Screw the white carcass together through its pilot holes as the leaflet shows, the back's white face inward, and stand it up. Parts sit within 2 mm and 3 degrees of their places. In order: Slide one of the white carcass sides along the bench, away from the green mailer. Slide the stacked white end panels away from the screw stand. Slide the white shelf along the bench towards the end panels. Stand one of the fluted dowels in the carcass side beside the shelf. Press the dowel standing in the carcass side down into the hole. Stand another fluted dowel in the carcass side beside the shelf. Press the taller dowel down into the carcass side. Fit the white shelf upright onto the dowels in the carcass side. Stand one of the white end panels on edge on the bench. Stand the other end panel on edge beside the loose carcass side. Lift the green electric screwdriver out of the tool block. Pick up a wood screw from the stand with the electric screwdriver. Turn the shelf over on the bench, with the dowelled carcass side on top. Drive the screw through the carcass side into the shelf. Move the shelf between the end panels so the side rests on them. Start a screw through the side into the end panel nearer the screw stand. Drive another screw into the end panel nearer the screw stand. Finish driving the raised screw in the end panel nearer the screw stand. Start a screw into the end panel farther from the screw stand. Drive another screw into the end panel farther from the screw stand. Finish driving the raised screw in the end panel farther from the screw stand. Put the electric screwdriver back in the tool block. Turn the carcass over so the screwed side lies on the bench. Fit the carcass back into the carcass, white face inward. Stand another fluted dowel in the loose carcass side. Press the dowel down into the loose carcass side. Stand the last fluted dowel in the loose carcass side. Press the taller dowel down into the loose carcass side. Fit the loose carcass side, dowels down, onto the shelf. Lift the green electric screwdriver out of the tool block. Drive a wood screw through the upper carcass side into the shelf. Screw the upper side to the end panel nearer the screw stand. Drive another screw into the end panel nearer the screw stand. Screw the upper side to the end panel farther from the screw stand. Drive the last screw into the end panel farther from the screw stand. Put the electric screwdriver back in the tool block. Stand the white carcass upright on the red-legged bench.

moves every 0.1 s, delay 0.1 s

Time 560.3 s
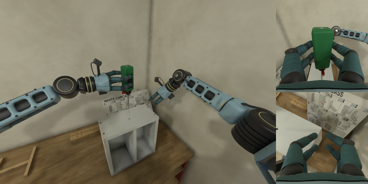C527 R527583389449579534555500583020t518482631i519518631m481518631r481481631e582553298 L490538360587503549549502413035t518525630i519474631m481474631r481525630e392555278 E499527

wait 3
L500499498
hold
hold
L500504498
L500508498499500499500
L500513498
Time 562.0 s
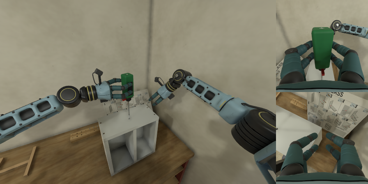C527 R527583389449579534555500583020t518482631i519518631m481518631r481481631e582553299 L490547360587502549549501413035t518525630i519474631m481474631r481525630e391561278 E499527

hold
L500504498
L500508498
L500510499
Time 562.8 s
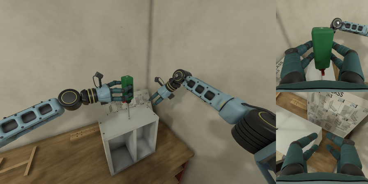C527 R527583389449579534555500583020t518482631i519518631m481518631r481481631e582553299 L490550361587502549549501413035t518525630i519474631m481474631r481525630e391563278 E499527

hold
L501509501
L501510501t501459475i500556454m500556453r500445454
L501510501499501501500
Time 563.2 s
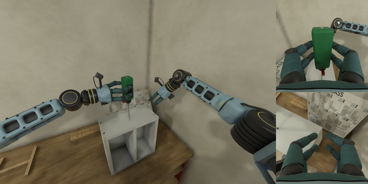C527 R527583389449579534555500583020t518482631i519518631m481518631r481481631e581553300 L490550362587501549549501413035t518525630i519474631m481474631r481525630e391564279 E499527

hold
hold
L502510500
hold
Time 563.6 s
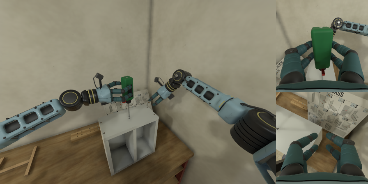C527 R527583390449579534555500583020t518482631i519518631m481518631r481481631e581553300 L490551362587501549549501413034t520524630i519473631m481474631r481525630e392564279 E499527

L502509500
hold
hold
hold
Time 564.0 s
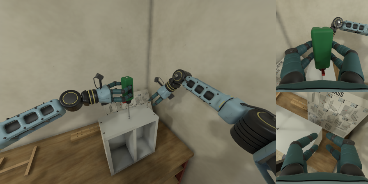C527 R527583390449579534555500583020t518482631i519518631m481518631r481481631e581553300 L490551362587502549549501413034t520524630i519473631m481474631r481525630e392564279 E499527

hold
L502509500
L502510500
L501511500
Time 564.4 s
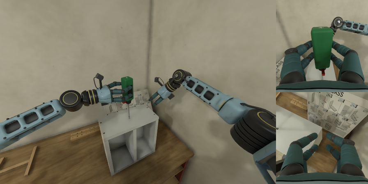C527 R527583389449579534555500583020t518482631i519518631m481518631r481481631e581553300 L490551362587502550550501413034t520524630i519473631m481474631r481525630e392564279 E499527

hold
L501511501
L502511501
L502511501
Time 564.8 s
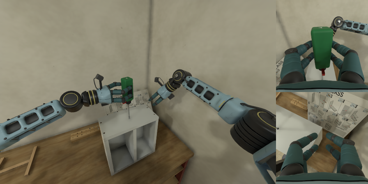C527 R527583390449579534555500583020t518482631i519518631m481518631r481481631e581553300 L489552362587501550550501413035t520524630i519473631m481474631r481525630e392565279 E499527

L502511501
L502511501
L502511501
L502511501
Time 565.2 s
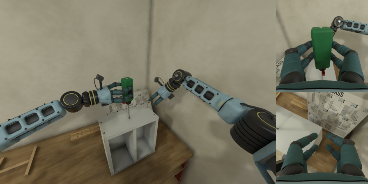C527 R527583390449579534555500583020t518482631i519518631m481518631r481481631e581553300 L490552363587501550550501413035t520524630i519473631m481474631r481525630e392565279 E499527

L502512501
hold
hold
L502512500
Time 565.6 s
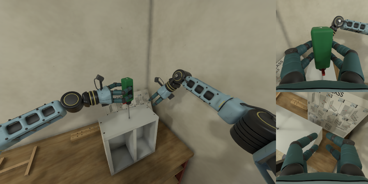C527 R527583390449579534555500583020t518482631i519518631m481518631r481481631e581553300 L490553363587501550550501413035t520524630i519473631m481474631r481525630e392565280 E499527

hold
L502512501
L502512501
L502512501
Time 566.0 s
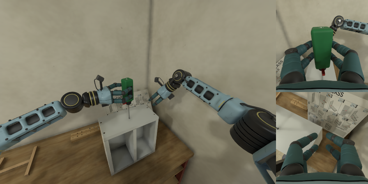C527 R527583390449579534555500583020t518482631i519518631m481518631r481481631e581553300 L490553363587501550550501413035t520524630i519473631m481474631r481525630e392566280 E499527

L502512501
L502512501
L502512501
L502513501
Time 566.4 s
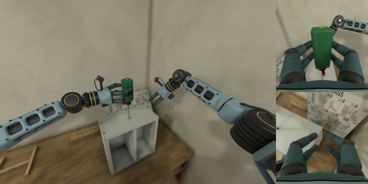C526 R527583390449579534555500583020t518482631i519518631m481518631r481481631e581553301 L490553363587501550550501413035t520524630i519473631m481474631r481525630e392566280 E499527

hold
hold
L502513501
hold
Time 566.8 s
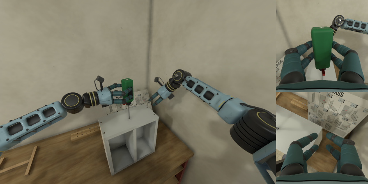C526 R527583390449579534555500583020t518482631i519518631m481518631r481481631e581553301 L490554363587501550550501413035t520524630i519473631m481474631r481525630e392566280 E499527

L502513501
L502513501
L502513501
L502513501
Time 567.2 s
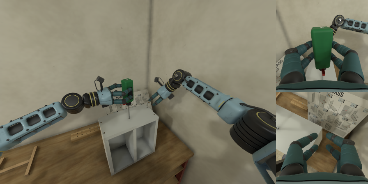C526 R527583390449579534555500583020t518482631i519518631m481518631r481481631e581553301 L490554363587501550550501413035t520524630i519473631m481474631r481525630e392566280 E499527

L502514501
hold
L502514501
hold
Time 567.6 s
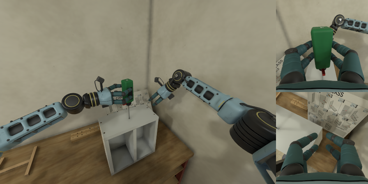C526 R527583390449579534555500583020t518482631i519518631m481518631r481481631e581553301 L490554363586501550550501414035t520524630i519473631m481474631r481525630e392567280 E499527

L502514501
L502514501
L502514501
L502514501
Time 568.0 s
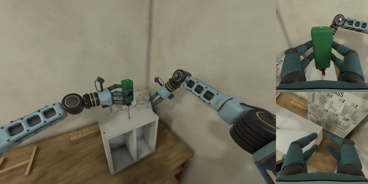C526 R527583390449579534555500583020t518482631i519518631m481518631r481481631e581553301 L490555363586501550550501414035t520524630i519473631m481474631r481525630e392567280 E499527

L502515501
hold
hold
L500500502500500500500
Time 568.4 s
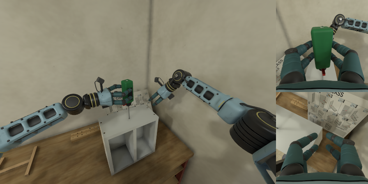C526 R527583390449579534555500583020t518482631i519518631m481518631r481481631e581553301 L489555363586501551551501414035t520524630i519473631m481474631r481525631e392567280 E499527

hold
hold
hold
hold
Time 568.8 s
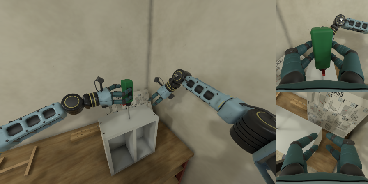C527 R527583390449579534555500583020t518482631i519518631m481518631r481481631e581553300 L489555363586502551551499414035t520524630i519473631m481474631r481525631e392566278 E499527

hold
hold
hold
hold
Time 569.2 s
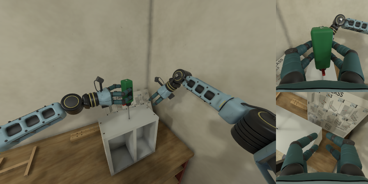C527 R527583389449579534555500583020t518482631i519518631m481518631r481481631e581553299 L489555363586502551551499414035t520524630i519473631m481474631r481525631e391566278 E499527

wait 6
L503496497502501501500
L503491495502502501500
L504484494503503502500
L503477495
L503475495
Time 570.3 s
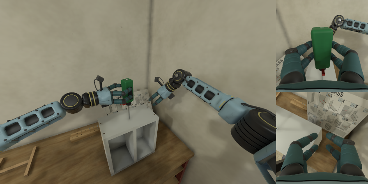C527 R527583389449579534555500583020t518482631i519518631m481518631r481481631e581553299 L490553361587502550550500413034t519524629i519473631m481474631r481525630e391565277 E499527

L502475495
L502480496
L501484497
hold
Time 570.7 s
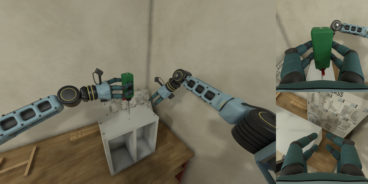C527 R527583389449579534555500583020t518482631i519518631m481518631r481481631e581553299 L490546361587502549549502413034t519524629i519473631m481474631r481525630e392561278 E499527

hold
hold
hold
L495500502503496498500
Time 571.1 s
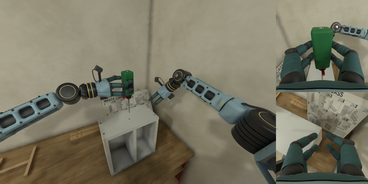C527 R527583389449579534555500583020t518482631i519518631m481518631r481481631e581553298 L490544360587502549549502413034t519524629i519473631m481474631r481525630e392560278 E499527

L488502507506492496500
L477507515510485493500
L466512521513480491500
L454519527513475489500
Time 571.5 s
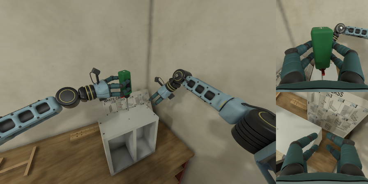C527 R527583389449579534555500583020t518482631i519518631m481518631r481481631e581553299 L486545364582495557557505418034t519524629i519473631m481474631r481525630e391562277 E499527

L445526530512472488500
L438533532508470489500
L434539532505470490500
L433543532501471492500
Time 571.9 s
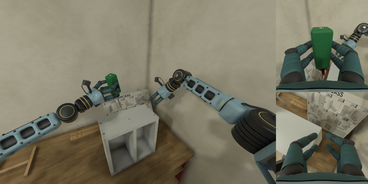C527 R527583389449579534555500583020t518482631i519518631m481518631r481481631e582553299 L469553374561478576579506438034t519524629i519473631m481474631r481525630e389572272 E499527

L433546531498473494500
L434548530495475496500
L435550530493476497500
L436552529491478499500
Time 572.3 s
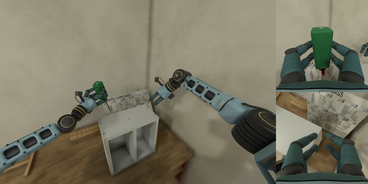C527 R527583389449579534555500583020t518482631i519518631m481518631r481481631e582553299 L448567385536476590593499463034t519524629i519473631m481474631r481525630e388578269 E499527

L438554529490478500500
L439555529489479502500
L441555529488480503500
L445553527488482504500
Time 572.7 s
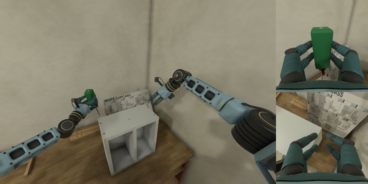C527 R527583389449579534555500583020t518482631i519518631m481518631r481481631e582553299 L428584394514486598599497485034t519524629i519473631m481474631r481525630e389581270 E499527

L449550525488483504500
L457545521490486504500
L465539517492488503500
L477531511494492502500
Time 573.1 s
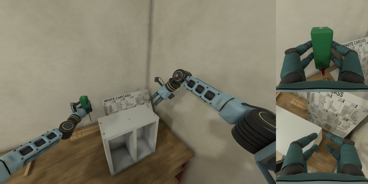C527 R527583389449579534555500583020t518482631i519518631m481518631r481481631e582553298 L411600403497498600600501503034t519524629i519473631m481474631r481525630e394584274 E499527

L486524506496495501500
L494517502
L498511500
L501506499
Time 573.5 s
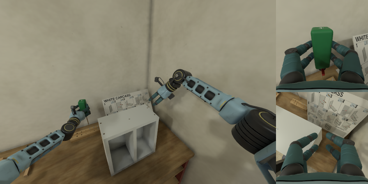C527 R527583389449579534555500583020t518482631i519518631m481518631r481481631e582553298 L406608405492502600600502508034t519524629i519473631m481474631r481525630e398586277 E499527

hold
hold
hold
hold
hold
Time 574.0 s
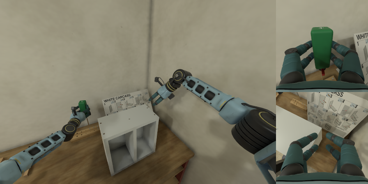C527 R527583389449579534555500583020t518482631i519518631m481518631r481481631e582553298 L406610405492502600600502508034t519524629i519473631m481474631r481525630e399587277 E499527

hold
L501497498
hold
hold
L502497498
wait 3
L501502498500500501500
L501507498
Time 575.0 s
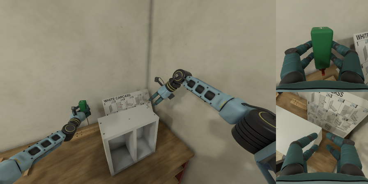C527 R527583389449579534555500583020t518482631i519518631m481518631r481481631e582553298 L406609405492502600600502508034t519524629i519473631m481474631r481525630e399587277 E499527

L501512498
L501513498
L501513498500499500500
L501511498
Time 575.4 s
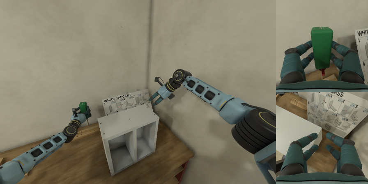C527 R527583389449579534555500583020t518482631i519518631m481518631r481481631e582553298 L406613405492502600600503508034t519524629i519473631m481474631r481525630e400589277 E499527

L500509498
L500505498
L500503497
hold
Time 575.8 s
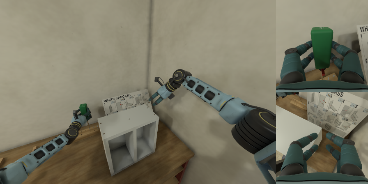C527 R527583389449579534555500583020t518482631i519518631m481518631r481481631e582553298 L406617405491503600600503509034t519524629i519473631m481474631r481525630e402591278 E499527

L502500496
hold
L503499497
L503499498
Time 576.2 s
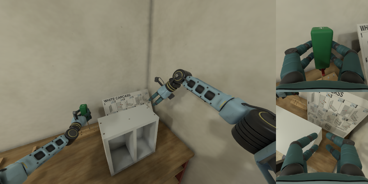C527 R527583389449579534555500583020t518482631i519518631m481518631r481481631e582553298 L406618405491503600600503509034t519524629i519473631m481474631r481525630e402591277 E499527

L503499499
L502500500
hold
L500500500
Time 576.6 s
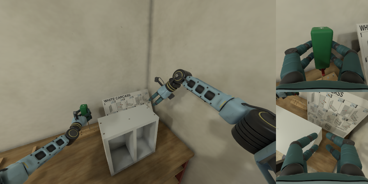C527 R527583389449579534555500583020t518482631i519518631m481518631r481481631e582553299 L406618405491502600600503509034t519524629i519473631m481474631r481525630e402591278 E499527

hold
L500501499
L500501498
L501502497
